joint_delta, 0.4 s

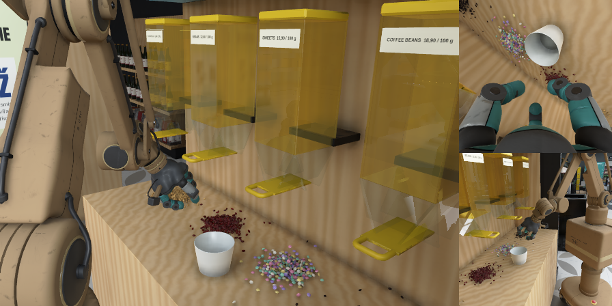R joints -9 37 146 -36 76 -39, 600 -36 952, 32 -52 -79, 65 73 -21, 41, tips 0 -29 120, 28 16 120, -28 16 120. Torso joints 115. Camera -282 -274 1361, 94 13 -30, 15 -99 1

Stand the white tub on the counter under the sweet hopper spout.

R483692558387529644489t500505500i495497500m505497500
